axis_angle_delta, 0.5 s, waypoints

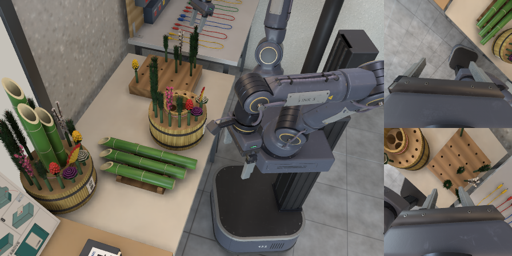R 352 -405 330, 27 15 -95, 50 -87 0, 53. L 295 403 433, 3 1 -100, 26 -97 0, 110. Base. Camera 465 936 1142, -6 -67 -74, -100 5 3

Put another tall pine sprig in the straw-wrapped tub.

right position: 1.4 0.9 -5.1; rotation: 0.10 0.26 -0.96 0.4
left position: 0.0 0.0 0.0
base: 0.0 0.0 0.0
